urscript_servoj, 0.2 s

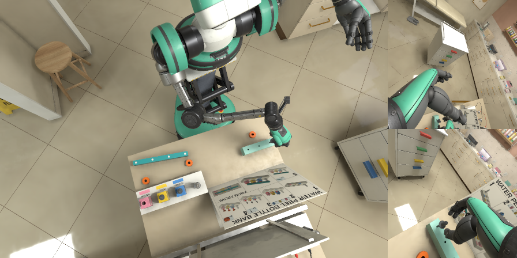R joints 52 2 -52 91 19 -87 35, 516 101 146, 1 0 -100, 93 37 1, 34, tips 15 22 124, 24 71 125, 6 71 125, -10 40 66, -21 40 59. L joints 52 117 2 133 -84 75 -26, 384 316 545, 86 -39 -34, -22 -87 44, 96, tips 15 12 123, 21 -106 124, 4 -106 125, -13 -107 122, -28 -104 102. Torso joints 295. Base. Camera 543 -348 1110, -24 12 -96, 45 89 0
servoj([0.9115, 0.0385, -0.9054, 1.5842, 0.3324, -1.5113, 0.6135]) # right
rq_move(165) # right
set_thumb([0.015, 0.022, 0.124]) # right
set_index([0.024, 0.071, 0.125]) # right
set_middle([0.006, 0.071, 0.125]) # right
set_ring([-0.010, 0.040, 0.066]) # right
set_little([-0.021, 0.040, 0.059]) # right
servoj([0.9103, 2.0474, 0.0405, 2.3236, -1.4605, 1.3139, -0.4605]) # left
rq_move(0) # left
set_thumb([0.015, 0.012, 0.123]) # left
set_index([0.021, -0.106, 0.124]) # left
set_middle([0.004, -0.106, 0.125]) # left
set_ring([-0.013, -0.107, 0.122]) # left
set_little([-0.028, -0.104, 0.102]) # left
set_torso([0.295])
set_base([0.000, 0.000, 0.0000])

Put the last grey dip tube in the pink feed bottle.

servoj([0.8821, 0.0489, -0.9161, 1.5783, 0.3155, -1.4693, 0.6180]) # right
rq_move(189) # right
set_thumb([0.015, 0.030, 0.123]) # right
set_index([0.023, 0.067, 0.124]) # right
set_middle([0.007, 0.067, 0.124]) # right
set_ring([-0.010, 0.040, 0.064]) # right
servoj([0.9084, 2.0478, 0.0422, 2.3235, -1.4604, 1.3136, -0.4599]) # left
set_base([0.000, 0.000, -0.0002])
